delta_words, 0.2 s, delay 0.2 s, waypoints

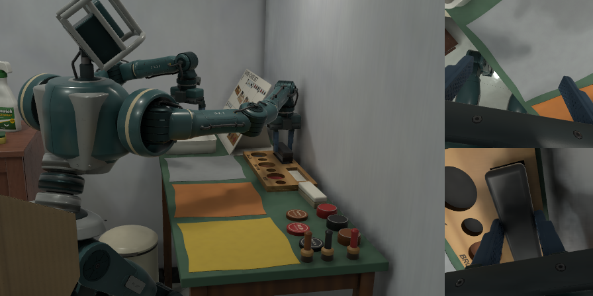R 221 525 1742, 1 100 0, 98 -1 17, 39. L -116 429 1710, 0 100 0, 82 0 -57, 110. Base. Camera 584, 0 29 96, 100 -1 0

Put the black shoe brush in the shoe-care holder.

R right 1 down 9 tipaway 0 close 6 L right 0 B500500500
